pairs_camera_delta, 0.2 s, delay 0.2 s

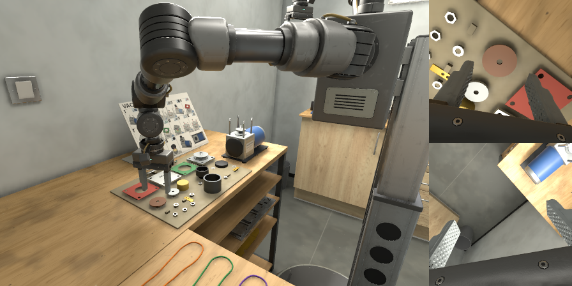R 375 -482 1079, 0 94 34, -91 13 -39, 110. L -181 138 735, 0 94 34, -98 -7 20, 66. Base. Camera 444, 0 -94 -34

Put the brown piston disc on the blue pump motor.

R: position x=+1 y=+1 z=+1 rotation rx=-0.1 ry=+0.0 rz=+0.0 | L: position x=+0 y=+16 z=+5 rotation rx=+0.0 ry=+0.1 rz=+0.3 | base forward=+0 left=+0 turn_left=+0.0
